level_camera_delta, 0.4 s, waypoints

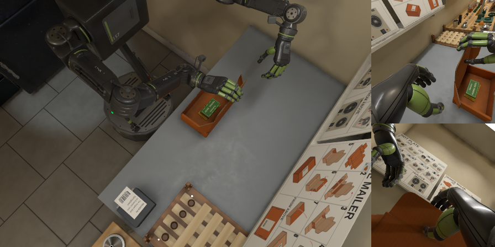R 218 912 427, 78 47 -42, 41 -88 -22, 52, tips 15 14 125, 21 80 125, 4 80 125, -13 81 121, -28 83 109. L 340 900 545, -42 90 -7, -22 -3 98, 52, tips 15 -13 125, 21 -80 126, 4 -80 125, -13 -81 122, -27 -83 109. Base. Camera 1982, 3 95 32, 100 -3 0

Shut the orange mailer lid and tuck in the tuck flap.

R488518507500499500529t500481499i500519500m500519500r500518500l500516495 L500500500500500500499t500500500i500500500m500500500r500500500 B500500500
